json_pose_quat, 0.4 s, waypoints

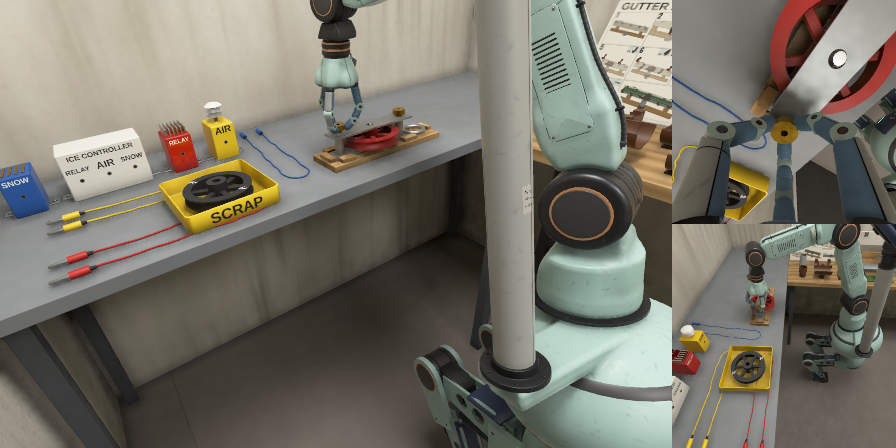R 480 186 891, 5 3 -100, -98 -22 -5, 25, tips 0 -20 145, 17 11 145, -18 11 146. Base. Camera -332 548 1180, 78 -32 -53, -42 -90 -8
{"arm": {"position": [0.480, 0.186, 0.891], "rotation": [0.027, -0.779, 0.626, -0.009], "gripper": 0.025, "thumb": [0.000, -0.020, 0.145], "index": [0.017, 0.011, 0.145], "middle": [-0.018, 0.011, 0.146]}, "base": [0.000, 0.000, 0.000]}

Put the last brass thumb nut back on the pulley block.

{"arm": {"position": [0.481, 0.186, 0.890], "gripper": 0.035, "thumb": [0.000, -0.026, 0.145], "index": [0.022, 0.013, 0.146], "middle": [-0.023, 0.014, 0.146]}}
